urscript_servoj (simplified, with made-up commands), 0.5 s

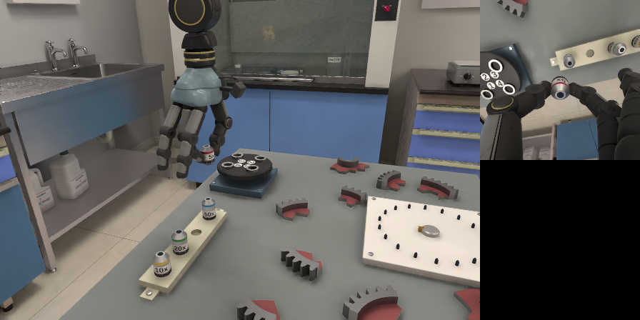R joints 13 56 6 103 -15 22 -60, 697 -90 165, 0 0 -100, 43 90 0, 21, tips 0 -23 175, 30 98 175, 0 21 178, -30 94 176. Torso joints 900. Camera 463 552 428, 22 -89 -39, -97 -23 -3
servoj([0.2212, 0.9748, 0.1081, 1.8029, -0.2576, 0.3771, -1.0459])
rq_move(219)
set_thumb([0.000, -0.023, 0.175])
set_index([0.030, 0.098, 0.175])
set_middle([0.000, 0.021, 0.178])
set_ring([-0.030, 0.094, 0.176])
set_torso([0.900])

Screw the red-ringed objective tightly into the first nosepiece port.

servoj([0.5264, 1.0170, 0.2992, 1.7503, -0.5975, 0.4680, -1.7966])
rq_move(244)
set_thumb([0.000, 0.002, 0.164])
set_index([0.030, 0.097, 0.176])
set_middle([0.000, -0.021, 0.155])
